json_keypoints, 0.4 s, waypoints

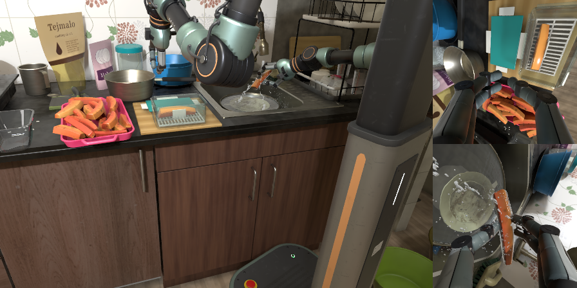R 534 -248 878, 83 24 -50, 39 40 83, 16, tips 0 -15 145, 12 17 146, -12 20 147. L 503 261 998, 41 -12 -91, -87 25 -42, 9, tips 0 13 145, 12 -13 147, -12 -13 147. Base. Camera -384 722 1238, 70 -55 -46, -61 -79 3
{"right": {"points": [434.2, -277.0, 938.6, 526.7, -255.5, 863.0, 540.8, -240.8, 893.2], "thumb": [0.0, -15.2, 145.4], "index": [11.5, 17.1, 146.2], "middle": [-11.5, 19.6, 146.6]}, "left": {"points": [454.5, 274.9, 1106.2, 490.7, 264.3, 991.4, 515.8, 257.0, 1003.6], "thumb": [0.0, 13.2, 145.1], "index": [11.5, -12.7, 146.9], "middle": [-11.5, -12.7, 146.9]}, "base": [0.0, 0.0, 0.000]}

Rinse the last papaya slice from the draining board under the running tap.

{"right": {"points": [433.7, -280.2, 942.6, 533.5, -261.5, 877.8, 533.1, -241.6, 886.4], "thumb": [0.0, -6.9, 142.4], "index": [11.5, 11.3, 144.4], "middle": [-11.5, 12.8, 144.7]}, "left": {"points": [454.3, 274.8, 1106.3, 490.5, 264.3, 991.5, 515.7, 256.9, 1003.8], "thumb": [0.0, 12.8, 145.3], "index": [11.5, -12.2, 147.2], "middle": [-11.5, -12.2, 147.2]}}
